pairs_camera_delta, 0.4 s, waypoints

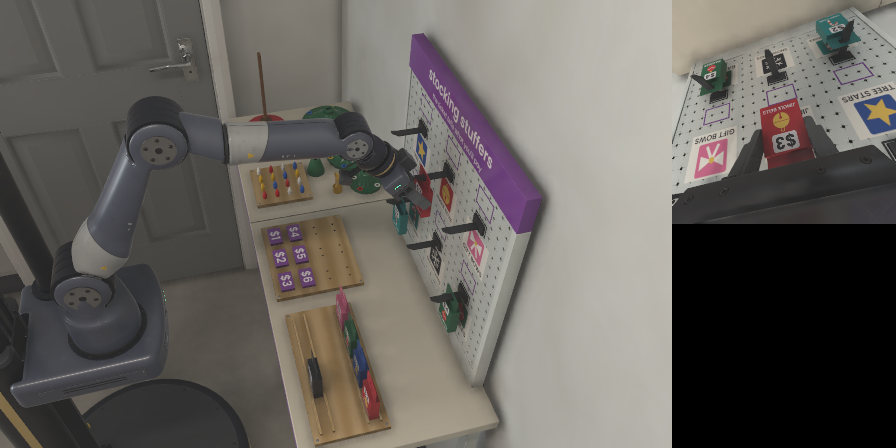R 169 -63 1250, 63 42 65, -25 -69 68, 55. Base. Camera 1177, 0 -71 -71

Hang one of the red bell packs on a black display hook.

position x=+26 y=-3 z=+7 rotation rx=+0.0 ry=+0.1 rz=-0.1 grip=-2 | base forward=+0 left=+0 turn_left=+0.0
